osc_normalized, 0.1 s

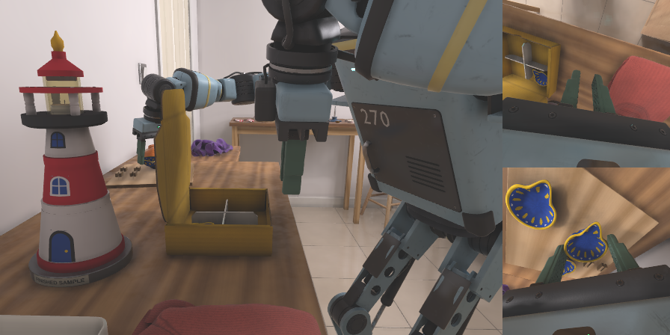R 603 -422 70, 13 -21 -97, 85 52 0, 63. L 476 242 178, -8 -25 -96, 32 91 -26, 20. Base. Camera 651 587 287, -33 -91 -25, -94 34 1

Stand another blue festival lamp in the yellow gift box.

[-0.078, 0.067, 0.049, 0.000, 0.000, 0.000, -0.06, 0.000, 0.000, 0.000, 0.000, 0.000, 0.000, 0.64, 0.000, 0.000, 0.000]
